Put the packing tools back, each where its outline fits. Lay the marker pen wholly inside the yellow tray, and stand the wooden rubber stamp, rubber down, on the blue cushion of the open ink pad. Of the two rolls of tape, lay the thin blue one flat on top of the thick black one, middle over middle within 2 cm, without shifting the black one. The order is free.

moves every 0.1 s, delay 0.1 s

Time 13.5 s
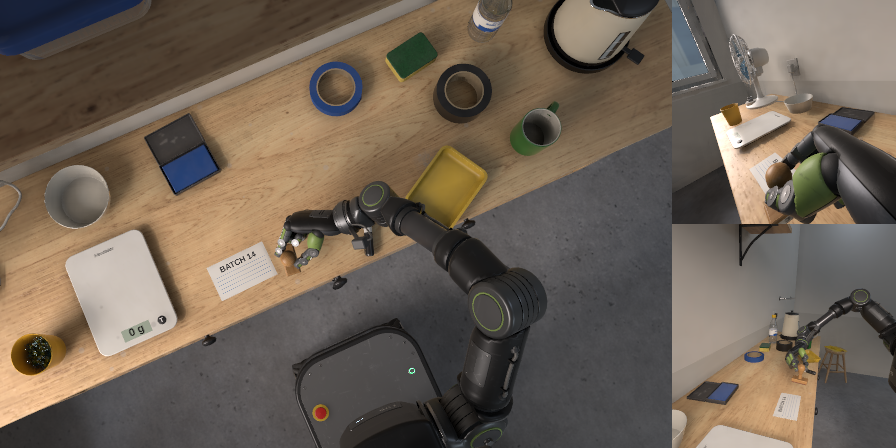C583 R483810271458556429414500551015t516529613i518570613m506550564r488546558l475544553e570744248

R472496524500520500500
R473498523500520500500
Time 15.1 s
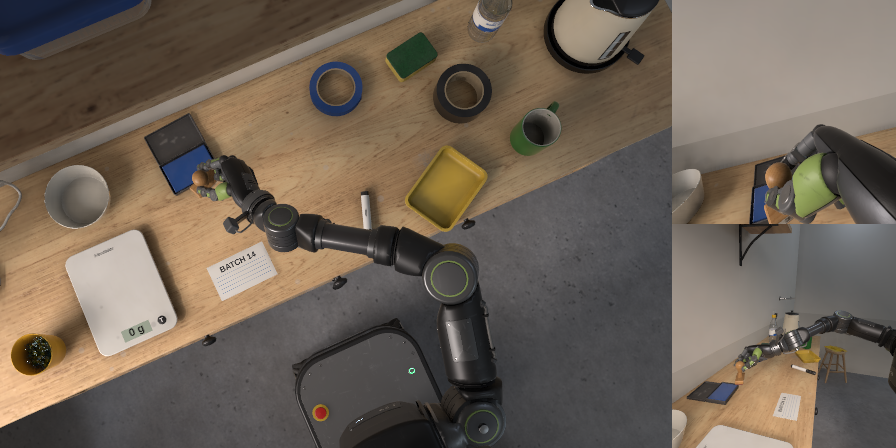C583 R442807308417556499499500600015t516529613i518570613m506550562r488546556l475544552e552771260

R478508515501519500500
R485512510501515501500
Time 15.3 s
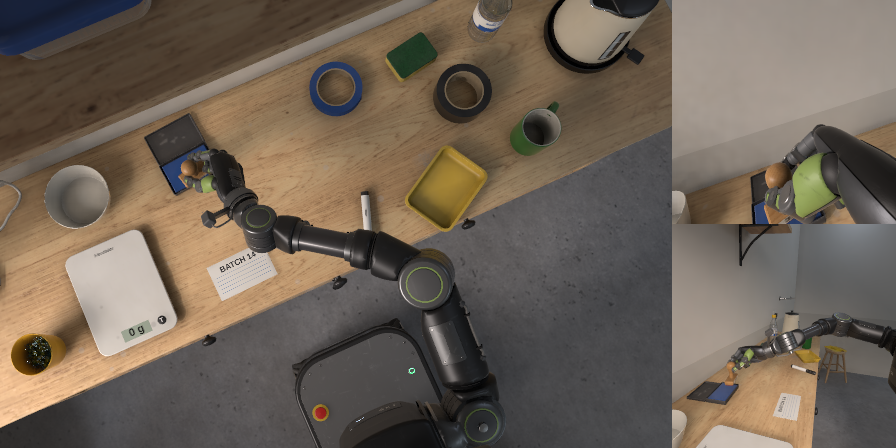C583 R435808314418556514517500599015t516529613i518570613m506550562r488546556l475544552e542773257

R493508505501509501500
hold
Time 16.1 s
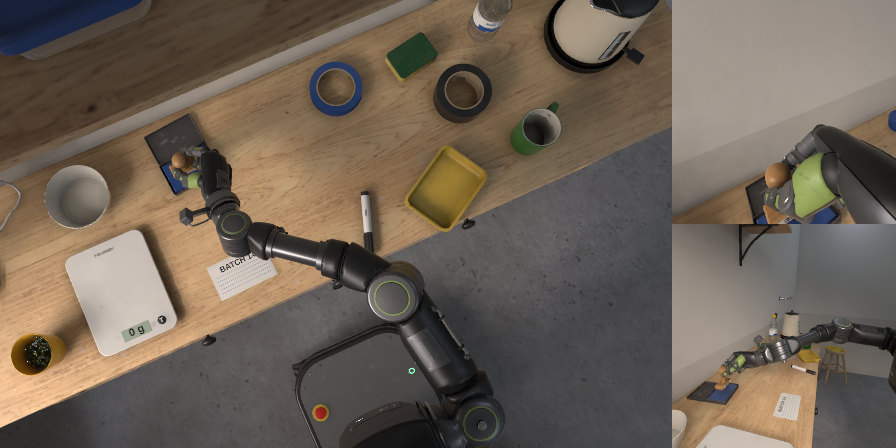C583 R431812317421555526530500595015t517529613i518570613m506550562r488547556l474545551e532778253

R500512499
R501508499
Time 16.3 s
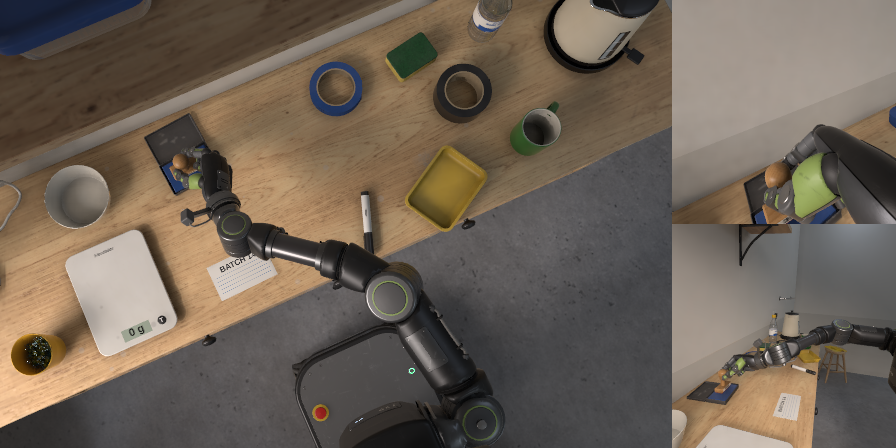C583 R431815317421555525530500595015t517529613i518570613m506550562r488547556l474545551e531779253

hold
hold
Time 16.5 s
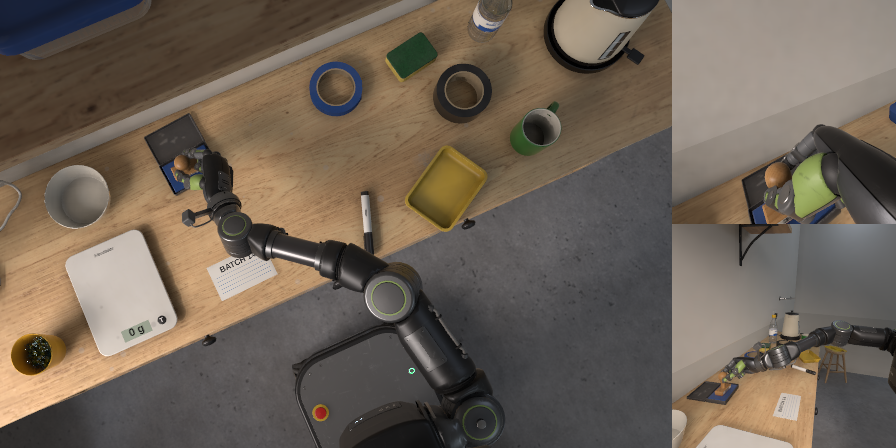C583 R431817317421555525530500595015t517528613i518570613m506550562r488547556l474545551e531780253

hold
hold
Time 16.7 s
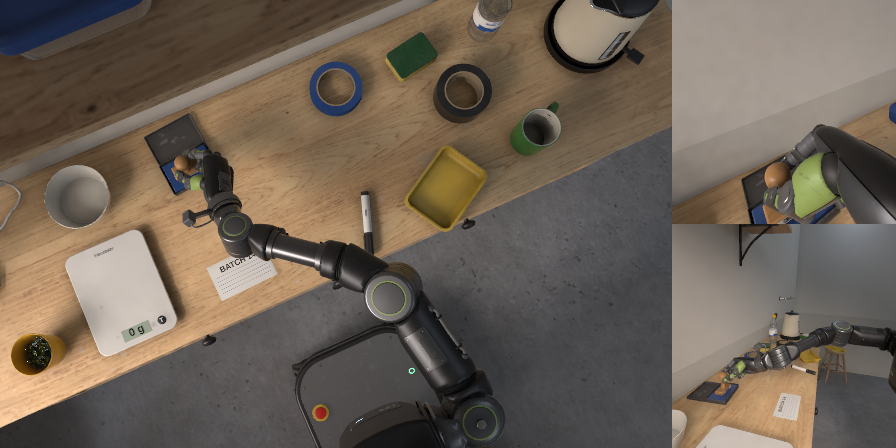C583 R431817317421555526530499595015t517528613i518570613m506550562r488547556l474545551e531780253

hold
Rt500506499i500496500
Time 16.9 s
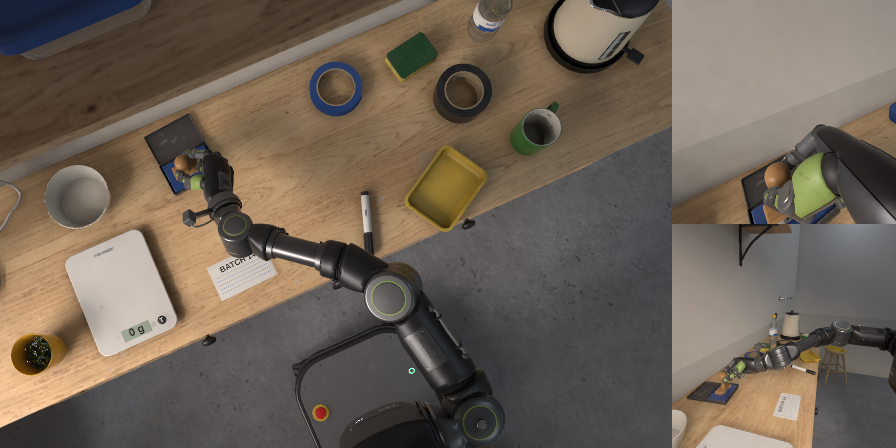C583 R431817317421555526530500595015t517528613i518570613m506550562r488547556l474545551e531780253

Rt500501500i500501500
Rt500499500
Rt501499500i500502500
Rt500498500i499503500
Rt500498499i499504500
Rt499492500i498512500m500500502r500499502l500499503
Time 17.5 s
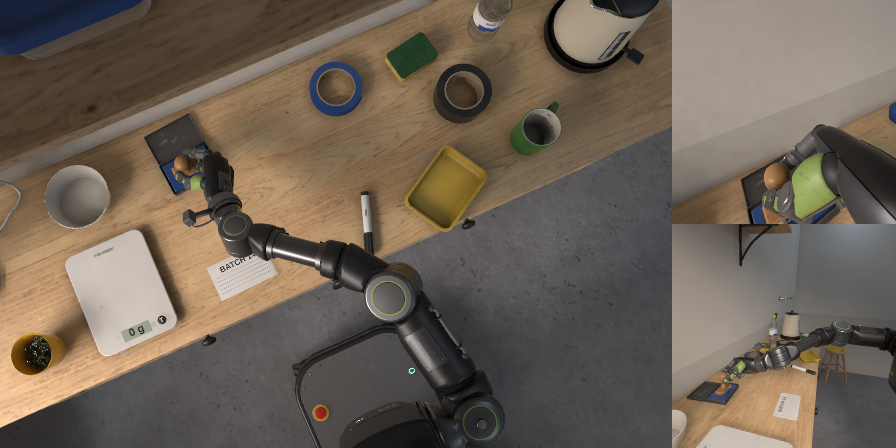C583 R431817317421555526530500595018t518525614i518570613m506550562r488547556l474545551e531780253

Rt499493500m500498504r500499505
Rt499496500i499508500m500500506
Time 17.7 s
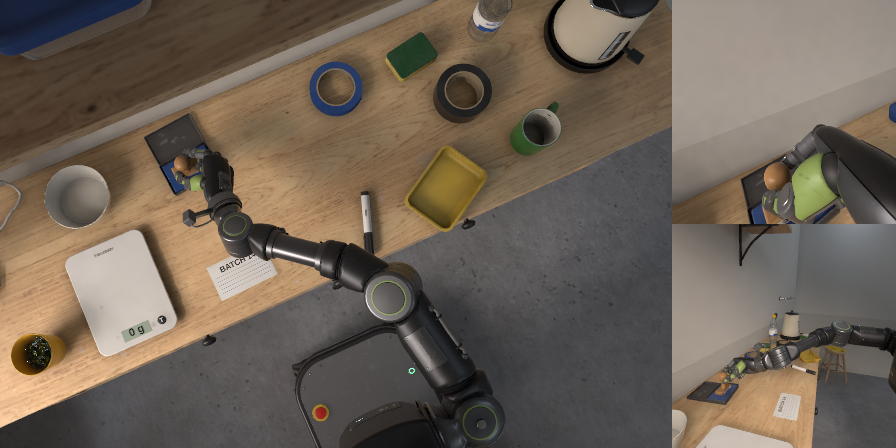C583 R431817317421555525530500595020t517525613i518571613m506550562r488547556l474545551e531780253

Rm500500503l500500504
Rm500500502r500500502
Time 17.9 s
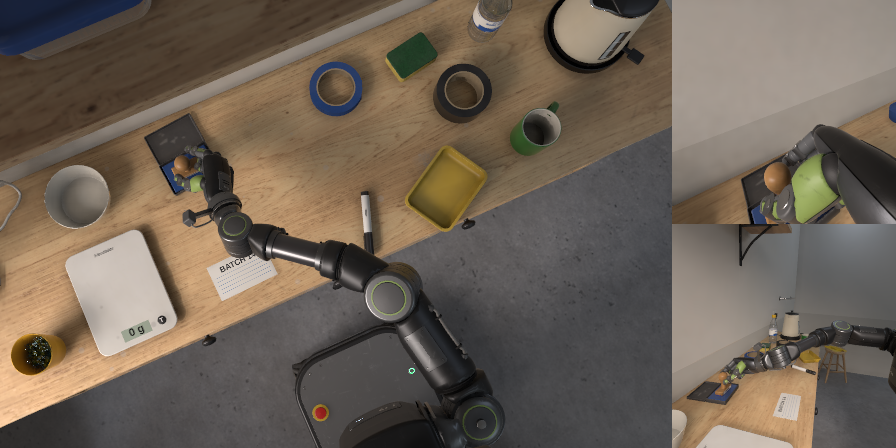C583 R431817317421555525530500595029t517519613i517580613m506549565r488546559l474544554e531780253

Rm500500502r500500503l500500503
R502493498r500500503
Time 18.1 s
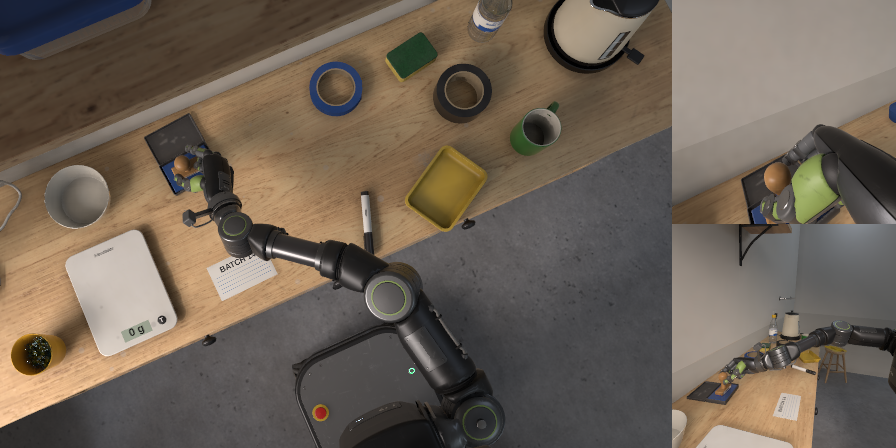C583 R431817317421555525530500595029t516519613i517581613m506550567r488546560l474544556e531780253

R507483497m500500502l500500501
R516473493499504499500m500500502
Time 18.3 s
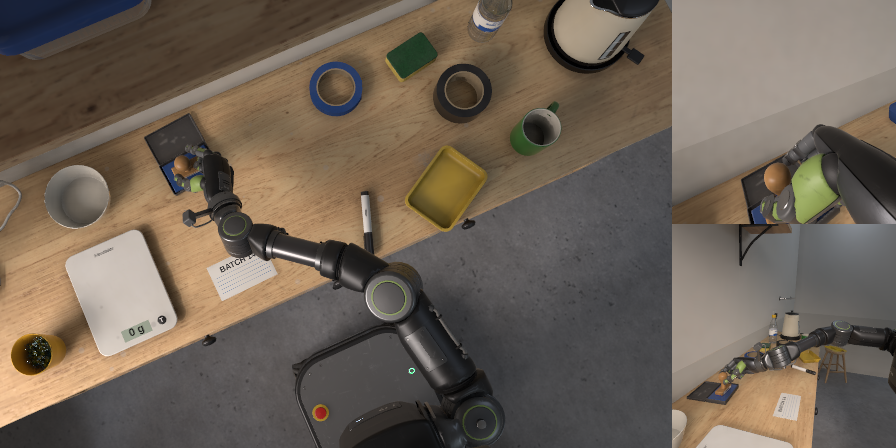C583 R431817317421555526530500595029t516519613i517581613m506549568r488546563l474544557e531780253

R526470489497510499500
R535476483496515499500
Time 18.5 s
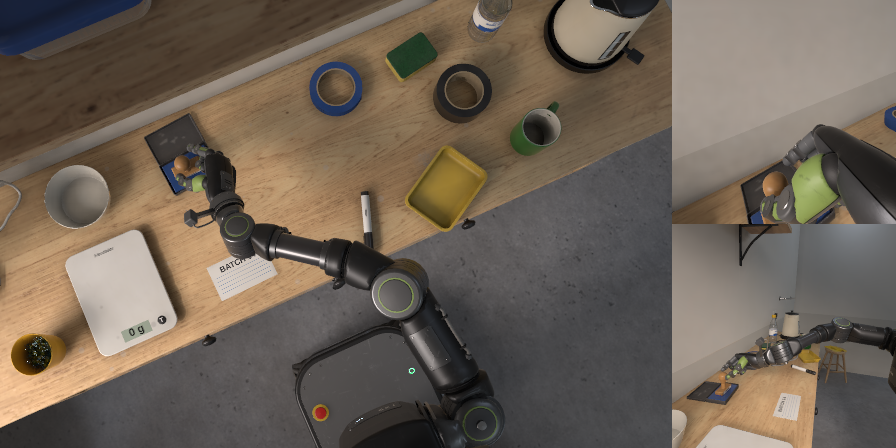C583 R434812316421556527532500595029t516519613i517581613m506549569r488546563l474544558e535776255

R541490479495518498500m500501501e523484506
R546501477495519498500
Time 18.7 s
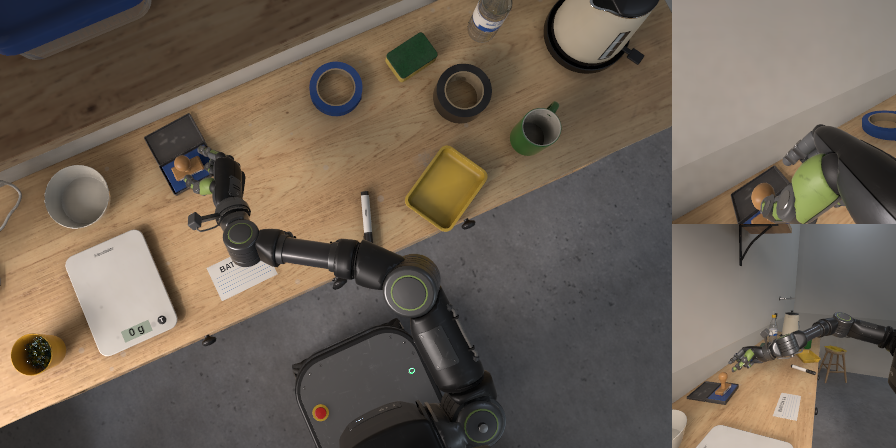C583 R441806313424557533541502591029t516519613i517581613m506549570r488546564l474544558e539771256

R547507477495519498500
R547508477495519498500
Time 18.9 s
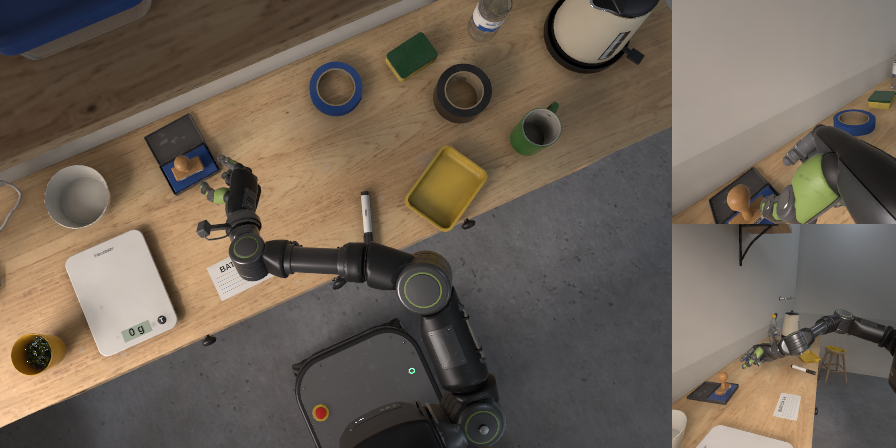C583 R450807309430559540553505585030t516519613i517581613m506550570r488546564l474544558e544768257

R547508477495519497500
R547508477495519497500
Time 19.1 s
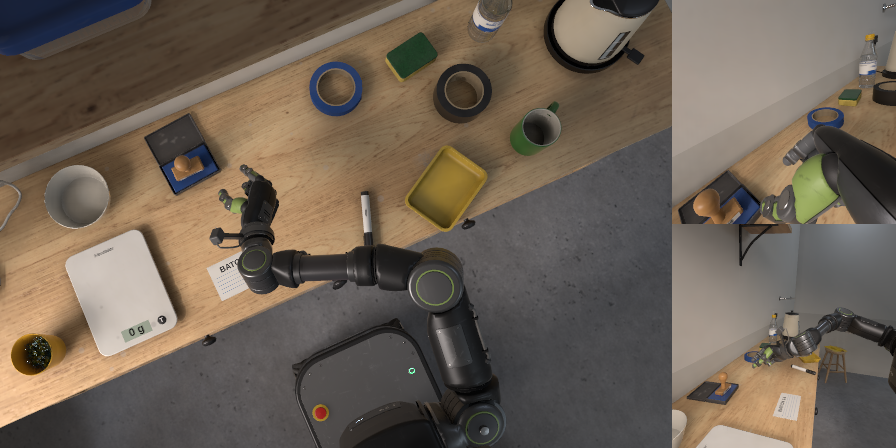C583 R460808305436561547563507577030t516519613i517581613m506550571r488546564l474544558e548767258

R547508477495519498500
R547509477495519498500
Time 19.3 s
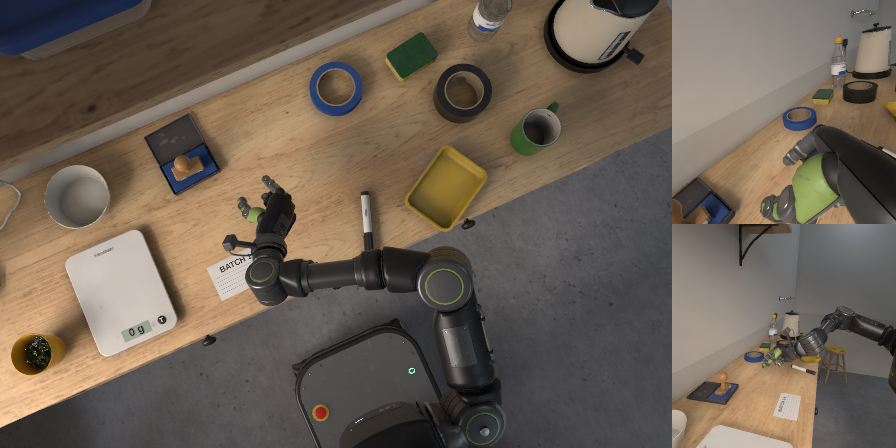C583 R469810301444564553573508568030t516519613i517581613m506550571r488546564l474544558e552765258

R547508477495520498500
R547508477495520497500e512492499
